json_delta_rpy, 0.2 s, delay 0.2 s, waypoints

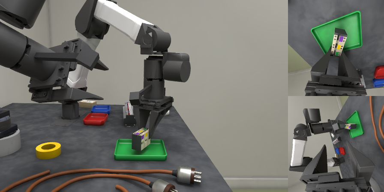R 296 -75 201, 45 78 -45, -4 -48 -88, 60. L 375 65 47, 1 1 -100, -92 38 -1, 24. Camera 426 -495 264, -10 97 -20, 99 11 3

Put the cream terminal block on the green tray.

{"right": {"position": {"x": 0.0, "y": -0.1, "z": 0.2}, "rotation": {"roll": 0.2, "pitch": -0.4, "yaw": -0.1}}, "left": {"position": {"x": 0.1, "y": -0.1, "z": -14.4}, "rotation": {"roll": 0.1, "pitch": 0.2, "yaw": 0.0}, "grip": 0.26}}
